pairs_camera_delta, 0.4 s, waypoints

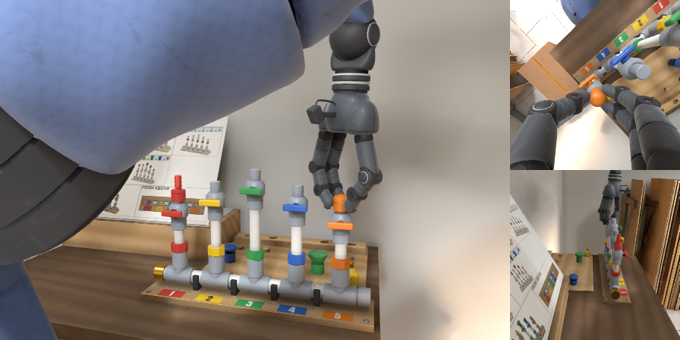R 150 48 671, -2 98 17, -50 -16 85, 16, tips 0 -18 175, 15 20 178, -15 21 178. Camera 1168, -1 -99 -14

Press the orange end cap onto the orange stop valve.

position x=+0 y=+4 z=+0 rotation rx=-0.3 ry=+0.0 rz=+0.1 grip=+21 thumb thumb_x=+0 thumb_y=-14 thumb_z=+0 index index_x=+0 index_y=+13 index_z=+0 middle middle_x=+0 middle_y=+12 middle_z=+0
